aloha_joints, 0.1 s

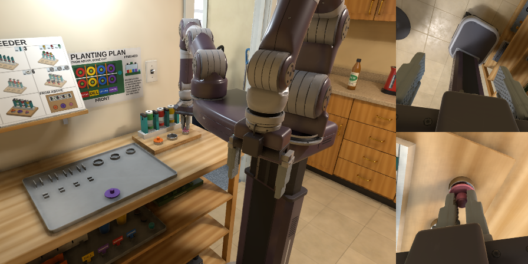R joints 111 67 1 104 -1 8 33, -78 -546 949, 0 -1 -100, -60 80 0, 14. L joints 17 -17 37 123 0 37 0, 278 255 1215, 0 0 -100, 29 -96 0, 94. Torso joints 922. Base. Camera 651 559 1538, -54 -73 -42, -81 58 3
[0.298, -0.299, 0.652, 2.150, -0.003, 0.643, 0.002, 1.00, 1.939, 1.167, 0.016, 1.812, -0.013, 0.138, 0.569, 0.15, 0.922, 0.000, 0.000, 0.000]

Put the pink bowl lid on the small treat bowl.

[0.299, -0.299, 0.652, 2.150, -0.003, 0.643, 0.000, 1.00, 1.940, 1.181, 0.021, 1.801, -0.011, 0.126, 0.567, 0.00, 0.922, 0.000, 0.000, 0.000]
